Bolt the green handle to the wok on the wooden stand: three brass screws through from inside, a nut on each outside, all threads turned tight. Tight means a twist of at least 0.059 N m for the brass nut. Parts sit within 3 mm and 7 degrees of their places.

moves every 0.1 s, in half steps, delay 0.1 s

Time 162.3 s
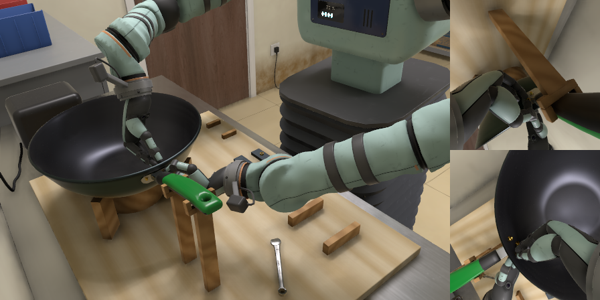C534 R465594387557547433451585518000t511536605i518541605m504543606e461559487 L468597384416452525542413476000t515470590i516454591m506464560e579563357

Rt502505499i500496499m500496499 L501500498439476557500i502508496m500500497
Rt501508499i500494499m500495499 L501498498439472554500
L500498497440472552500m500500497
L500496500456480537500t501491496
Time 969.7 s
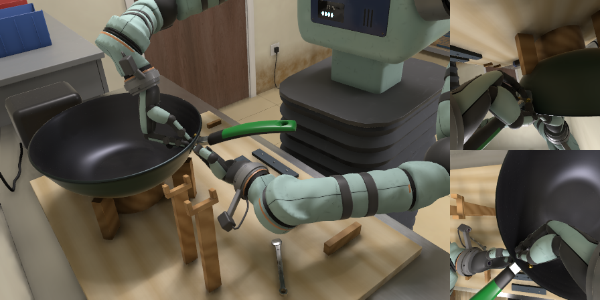C534 R476594401583546468449586492000t512535604i518540605m503538604e459558492 L480597400426445538501442419006t515475590i516451590m505463558e586599380

L500494503509504494500i499498502
Li499498502
hold
hold
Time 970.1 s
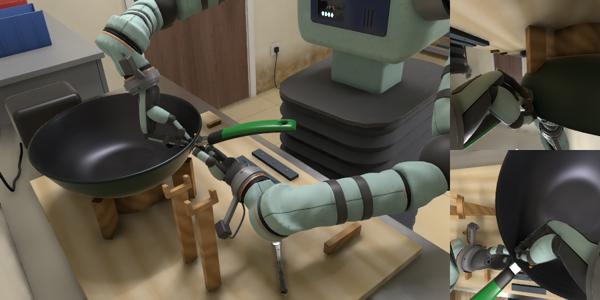C534 R476594401583546468449586492000t512535604i518540605m503538604e459558492 L480596400423446536492453412005t515474590i515450591m505463558e584598379

hold
L499496504t500497501i500501502m500500504
Lt500495501i500504501
L499496504
L499496504t500496500i501505500
Lt500501500i501505500
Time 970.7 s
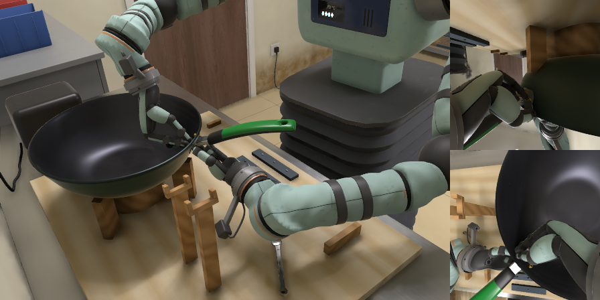C534 R476594401583546468449586492000t512535604i518540605m503538604e459558492 L480597400424446536492453412000t515471591i515452592m505464562e584598379

L499496504498498503500t500499499i500501499
L498496503477490513500t500496497i500503497m500500499
L498496503456480524500i500502498m500500498
L499498502447478530500t501495498i501503499
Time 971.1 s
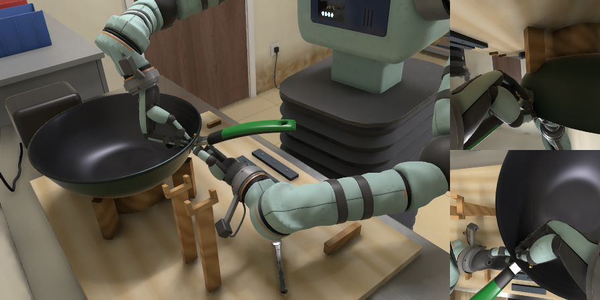C534 R476594401583546468449586492000t512535604i518540605m503538604e459558492 L480597401425446538500443418000t515471590i516454591m505463562e586599379

L499498502444478530500m500500498
L499496502443478529500
L499496502447480527500t500494498i500505498m500500498
L499496502467488517500
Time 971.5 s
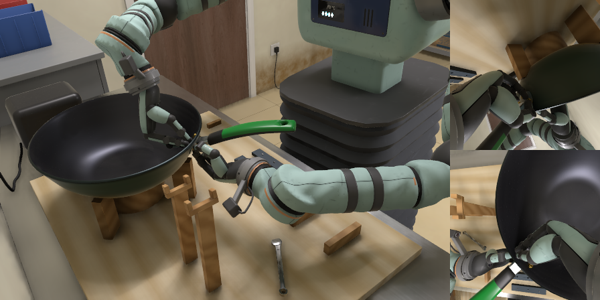C534 R476594401583546468449586492000t512535604i518540605m503538604e459558492 L480597401430448548526418449000t516471590i516454592m505463560e591601379

hold
L500496503496498502500t500496499i501504498
hold
hold
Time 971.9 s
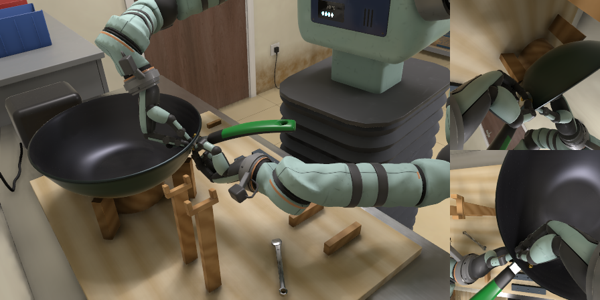C534 R476594401583546468449586492000t512535604i518540605m503538604e459558492 L480597401430449551531415458000t515470590i516454592m506463558e592601379

L500494503t500497499i501503498
Lt500499500i500501500
Lt500501500i500499500
L500494503503500500500t500502500
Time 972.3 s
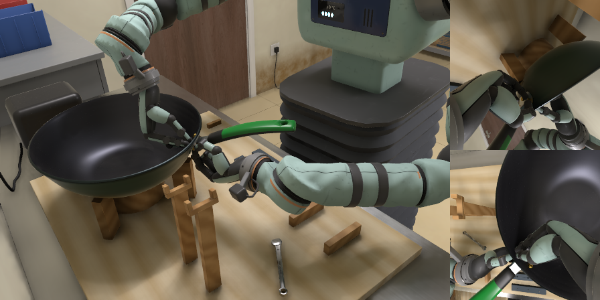C534 R476594401583546468449586492000t512535604i518540605m503538604e459558492 L480597401430449551531415458000t515470590i516454592m506463558e592601379

L500494503523508490500t500503500i499498500
L502494501543516480500t500503500i499497500
L502494501552520475500t500503500i499495500
L502494501553522473500t500501500i499495501
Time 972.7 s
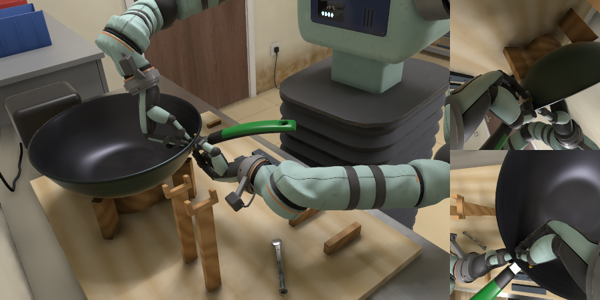C534 R476594401583546468449586492000t512535604i518540605m503538604e459558492 L480597401429446544518424437003t515473590i515452591m506463558e589600379

L502494501552522472500
L500494503548520474500t500499500e470498513
L500494503529514485500i499497502
hold
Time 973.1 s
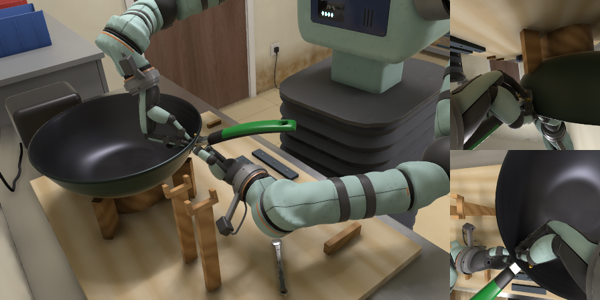C534 R476594401583546468449586492000t512535604i518540605m503538604e459558492 L480596400424446536494451413005t515474590i515450591m506463558e584599380

L499496504
hold
Lt500498500i500501501m500500504
L499498504t499495501i500504501
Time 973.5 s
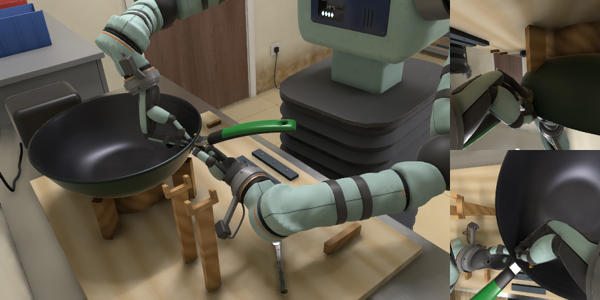C534 R476594401583546468449586492000t512535604i518540605m503538604e459558492 L480596400424446536492453412004t515473590i515450591m506463558e584599380

L501498506500498500500
Li501504500
L499496504t500501500i501505500
Lt500499499i500502499
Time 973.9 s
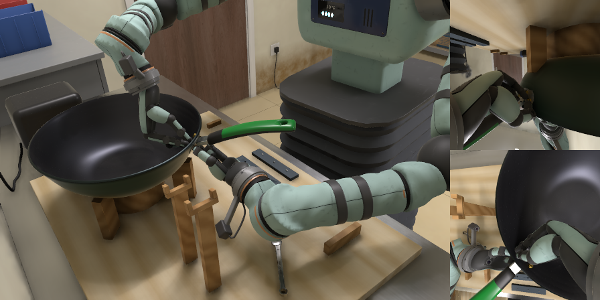C534 R476594401583546468449586492000t512535604i518540605m503538604e459558492 L480597400423446535492454412000t514471591i516453592m506464562e584599380

L499496504495498504500t501496498i500503498m500500499
L499496502476490515500m500500498
L499496502456482524500t501495498
L499496502448478528500m500500498
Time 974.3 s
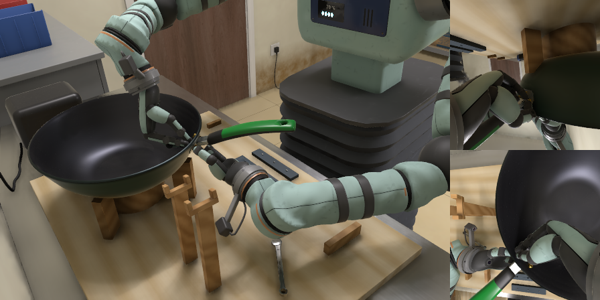C534 R476594401583546468449586492000t512535604i518540605m503538604e459558492 L480597401425445538500443418000t515471590i516454591m506463561e585600380

L498496503444478530500
L499498502443478529500
L499496502447480527500
L499496502467486517500
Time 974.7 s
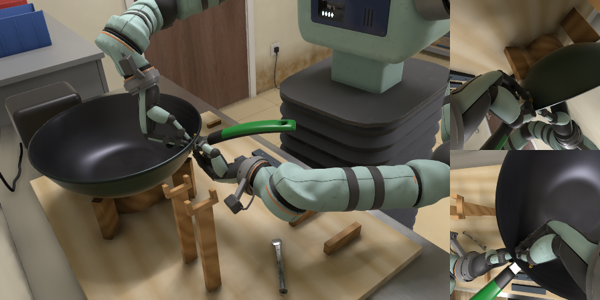C534 R476594401583546468449586492000t512535604i518540605m503538604e459558492 L480597401430448548526418449000t515471590i516454591m506463560e590601380

hold
L500496503496498502500t500495498i501504498m500500499
hold
Lt499493498i501506498m500500498
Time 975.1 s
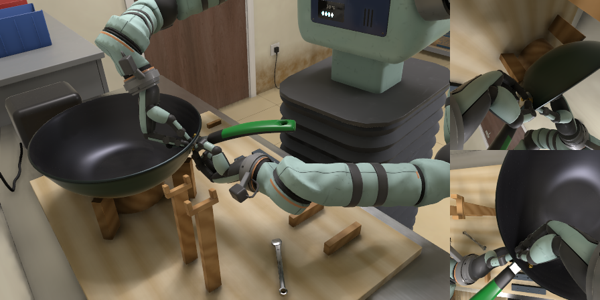C534 R476594401583546468449586492000t512535604i518540605m503538604e459558492 L480597401430449551532415458000t515471590i516454591m506463559e592602381

Lt500495498i501504498m500500499
L500494503t500498499i500502499
Lt500501500i500499500m500500501
Lt500502500
L500494503503502500500t500503500i500497500
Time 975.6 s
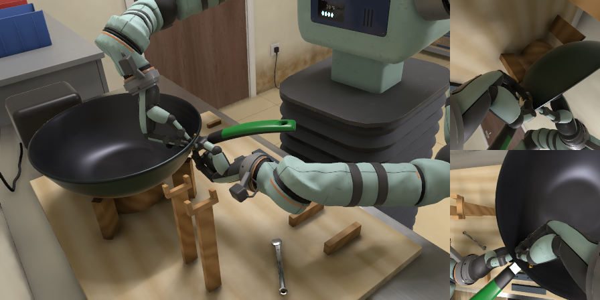C534 R476594401583546468449586492000t512535604i518540605m503538604e459558492 L480597401430449551532415458000t515471590i516454591m506463558e592602380

L502494501523508490500t500503500
L502494501544516478500t500503500i499496500
L502496501552520475500t500503500
L502496501553522473500i499497501
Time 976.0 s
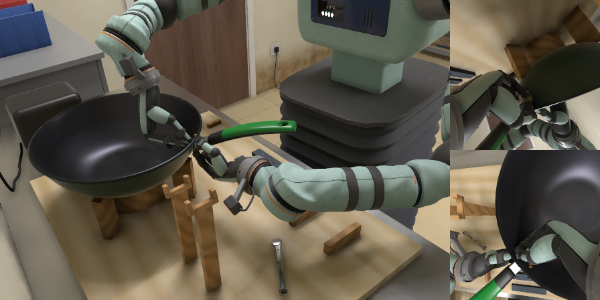C534 R476594401583546468449586492000t512535604i518540605m503538604e459558492 L480596401429446544518424437005t515474590i516451591m506463559e590601380

L502496501552522472500t500501500
L500494503548520474500t500498500
L500494503529514485500
hold
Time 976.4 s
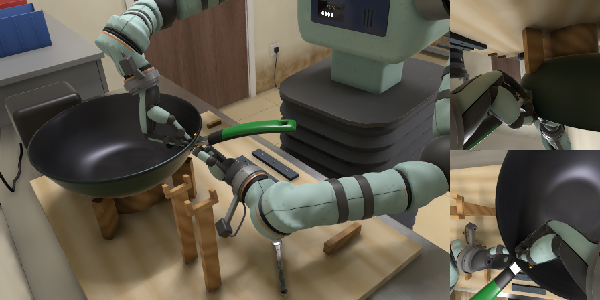C534 R476594401583546468449586492000t512535604i518540605m503538604e459558492 L480597400424446535494452413006t515475590i515450590m506463559e585599380

hold
Li500498502
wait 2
L499496504t500496501i500502502m499500504
Lt500495501i500504501
L499496504i500504501m500500503
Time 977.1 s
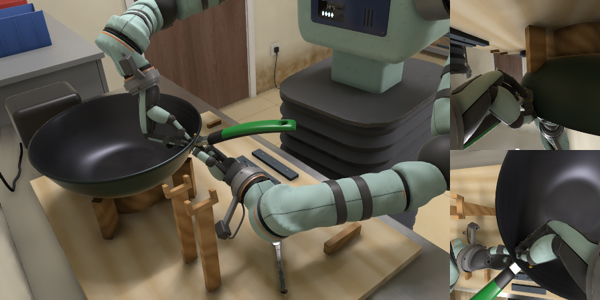C534 R476594401583546468449586492000t512535604i518540605m503538604e459558492 L480596400424446536492453412004t515473590i516450591m505463560e584599380

L499496504t500499500i501505500
Lt500501500i501505500
L499496504496498502500t500497498i500504498m500500499
L498496503477488513500t500496498i500502498m500500498
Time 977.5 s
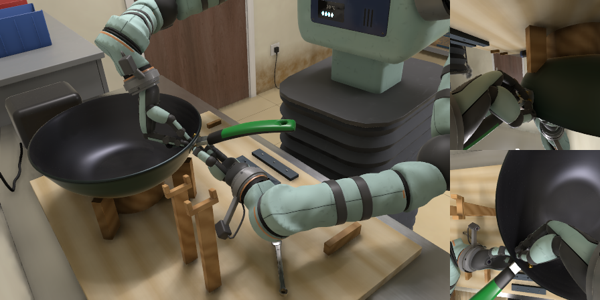C534 R476594401583546468449586492000t512535604i518540605m503538604e459558492 L480597401424446536492453412000t515472591i516455592m505463562e584599380

L498496503456480524500t500494498i500503498e515510507
L499496502447478530500m500500498
L499496502444478530500
L499496502443478529500
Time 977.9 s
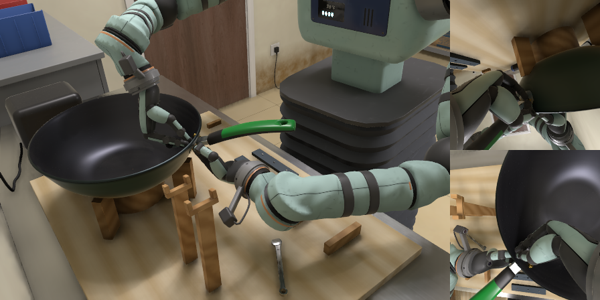C534 R476594401583546468449586492000t512535604i518540605m503538604e459558492 L480597401428445543513429431000t515471590i516454592m506463560e587600381

L499496502447480527500i501505497m500500499
L499496502467488517500
hold
L499494504496498502500
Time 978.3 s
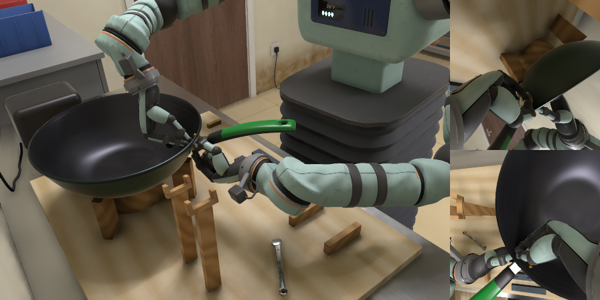C534 R476594401583546468449586492000t512535604i518540605m503538604e459558492 L480597401431449551531415457000t515471590i516454592m506463559e591602381

hold
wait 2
L500494503t500496499i500503499
Lt500499500i500501500
Lt500501500i500499500
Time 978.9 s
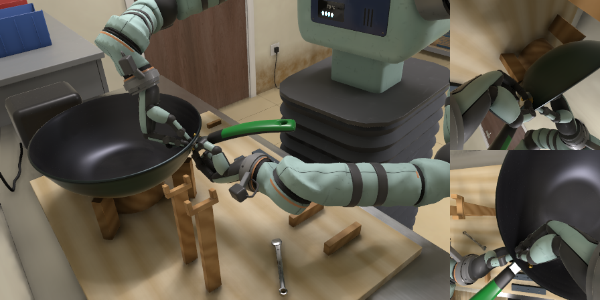C534 R476594401583546468449586492000t512535604i518540605m503538604e459558492 L480597401431449551532415458000t515470590i516454592m506463559e592602381

L500494503503500500500t500502500i500498500
L500494503523508490500t500503500i500498500
L502494501544516478500t500504500i500497500
L500494500552520474500t500504500i499496500
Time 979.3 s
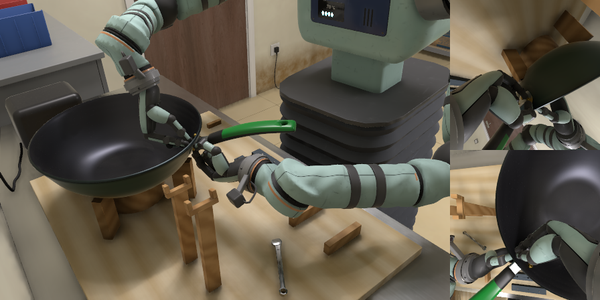C534 R476594401583546468449586492000t512535604i518540605m503538604e459558492 L480597401430447547524419446002t515472590i516453591m506463559e591602381

L500494500553522473500t500504500i499496500
L502496501552522472500i499496501
L502494504548520474500t500500501
L502494504529514485500t500498500i499497502
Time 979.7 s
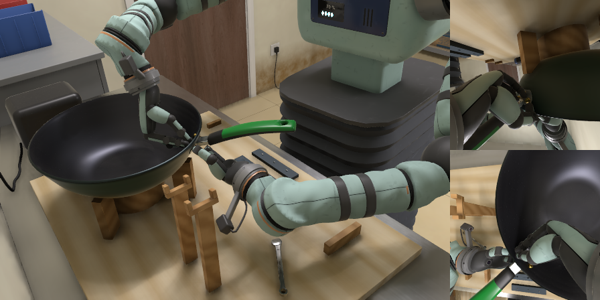C534 R476594401583546468449586492000t512535604i518540605m503538604e459558492 L480596400424446536496449414007t515476590i515450590m506463559e585599380

Li499497502
Li499497502
Lt500499500
Lt500497500i500500501m500500503
L499498504t500495500i500503501
